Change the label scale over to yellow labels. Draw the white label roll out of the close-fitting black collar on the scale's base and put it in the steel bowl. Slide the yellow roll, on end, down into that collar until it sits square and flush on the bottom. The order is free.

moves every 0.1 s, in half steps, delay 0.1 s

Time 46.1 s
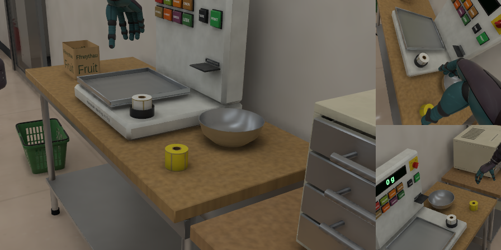C522 R456563549500600500522500598096t515488623i521606624m504606625r487607622l472604602e382461513

hold
R499506510
R500514526502498499500
R503530553
R506544579504494499500
R509558599504494499500
R511564612506492498500
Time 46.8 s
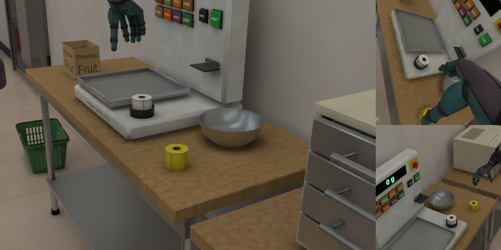C522 R456566555500600501521499598096t515488623i521606624m504606625r487607622l472604602e386462514

R511570619506492498500
R510572622506492498500
R510574622506492498500
R509576620508492497500
R509580616508492497500
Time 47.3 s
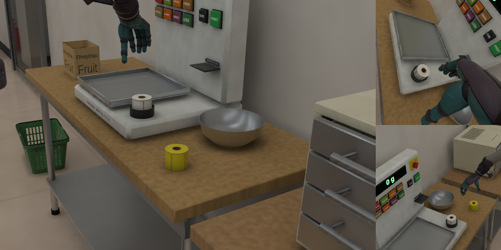C522 R459580578500600504515496599096t515488623i521606624m504606625r487607622l472604602e401469520

R508584614508490497500
R509590609508490497500
R508598604506492498500
R507602591506492498500
R504606576506494498500
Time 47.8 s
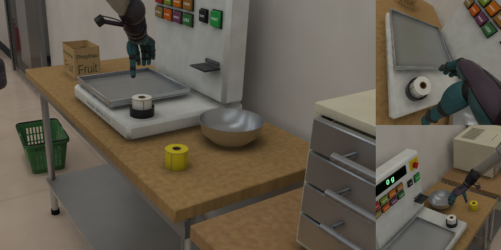C522 R461597601500600509509491599096t515488623i521606624m504606625r487607622l472604602e418483529

R503596553506494498500
R502578532
R500552514
R499528506
hold
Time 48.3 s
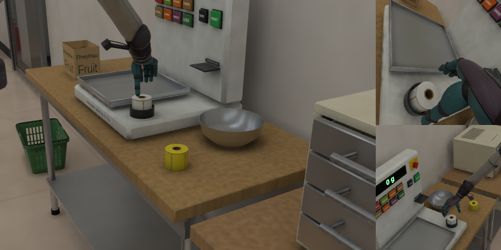C522 R462615612500599512505489599096t515488623i521606624m504606625r487607622l472604602e430499533

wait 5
R496498498
hold
hold
R496496498
hold
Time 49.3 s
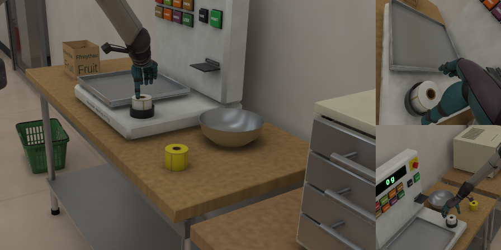C522 R462617612500599512505488599096t515488623i521606624m504606625r487607622l472604602e431501533

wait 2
R498514497t500505501i500495501m500495500r500495500l500497502
R498530497502498499500
R499546496t500505501i500493501m500495500r500495500l500497502
R501552497t500506500i500495500m500495500r500495500l500496502
R499546498t500506500i500495500m500495500r500495500e519538500
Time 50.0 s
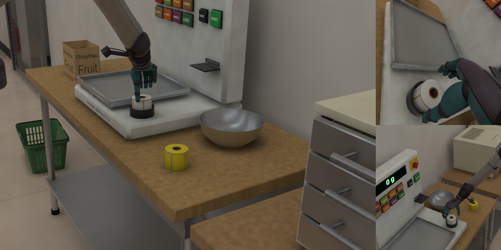C522 R462620612500599512504488599093t515493624i521600625m504601625r488601622l472601604e433504532

R497534499t500505500i500496500m500495500r500495500l500497501
R497520499t500505500i500495500m500495500r500495500
Rt500506500i500495500m500495500r500495500
Rt500506500i500496500m500495500r500495500l501491503
Rt500505500i500496500m500495500r500495500l501485504
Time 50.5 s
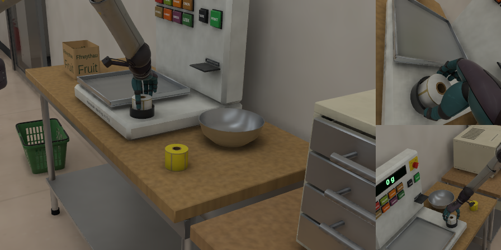C522 R462627612500599512504487599075t515502624i521591625m504593625r488593622l472597606e435510532

Rt500505500i500496500m500495500r500495500
Rt500505500i500496500m500495500r500495500l500493501
Rt500505500i501500500m500495500r500495500l500496500
Rt500505500i500498500m500499500r500496500l500502500
Rt500516499i500492500m500497500
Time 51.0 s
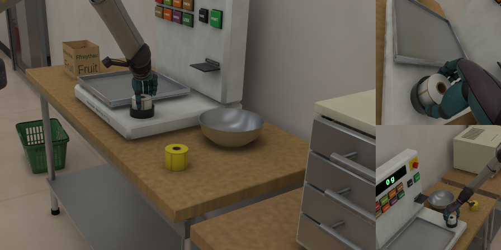C522 R462627612500599513504487599065t515507624i521587625m504587625r488585622l473581610e436510532

Rt501527497i499486499m500493499
Rt502529496i499484499m500491499
Rt502529495i499482498m500489498r500497500l500498500
hold
Rt502529495
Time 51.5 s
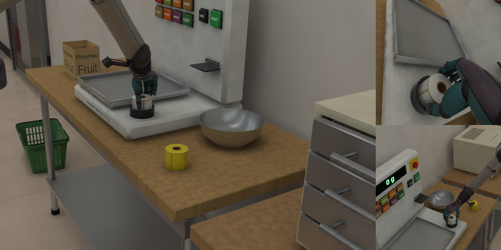C522 R462627612500599512504488599062t515510624i521586625m504587625r488582622l473583610e435510532

R498496497r500496500
R498486497
R498472497
R497450499
R499430498500502500500
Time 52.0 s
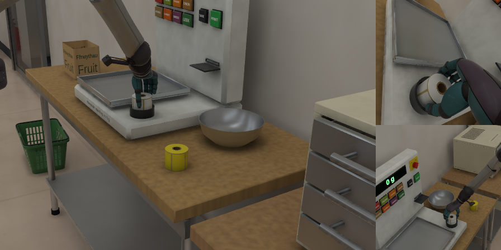C522 R462625612501599512504487599062t516510625i521586625m504587625r487581622l473582610e435509532

R516416495500506500500
R537416488500510500500
R571432480500520500500
R599452476500528500500
R617474471500536500500
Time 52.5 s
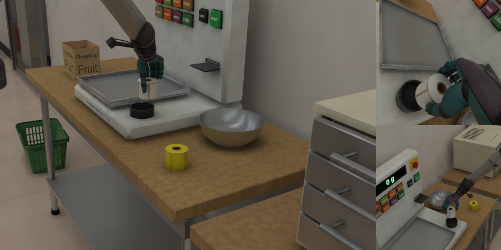C522 R469611610501599512511488599062t516510625i521586625m504587625r487581622l473582610e429498533

R628486469499540498500
R630492468499544498500e508524523
R631494467499546498500e510530530
R631494467502546499500t500530494i500483499m501490499e510536534
R630496468502546499500e512542537
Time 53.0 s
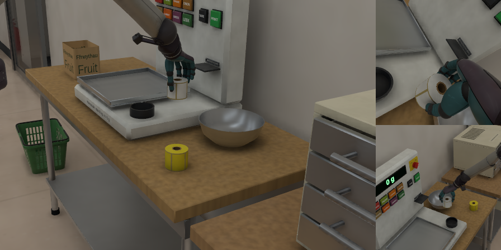C522 R495609605504599511538488592062t516510625i521586625m504587625r487581622l473582610e430501536

R630500468501544497500
R630504468499544498500
R628516469499546498500
R622530471499544498500
R602552477501542497500
